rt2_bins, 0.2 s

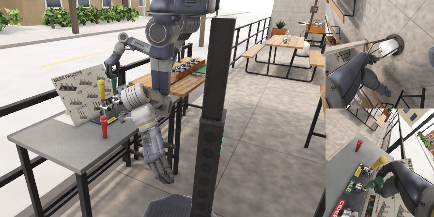R 518 -193 248, 0 0 -100, 32 95 1, 26, tips 14 25 124, 24 66 125, 7 66 125, -10 43 56, -22 42 51. L -28 462 213, -58 -43 -69, 5 -87 49, 96, tips 15 12 123, 21 -106 124, 4 -106 125, -13 -107 122, -28 -104 102. Base. Camera -181 1053 682, 27 -87 -42, -95 -30 3

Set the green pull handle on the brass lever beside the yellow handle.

0 128 128 128 128 128 61 226 128 127 128 128 128 128 128 128 128 128 128 128 128 128 128 128 128 128 128 128 128 0 128 128 128 128 128 128 128 128 128 128 128 128 128 128 128 128 128 128
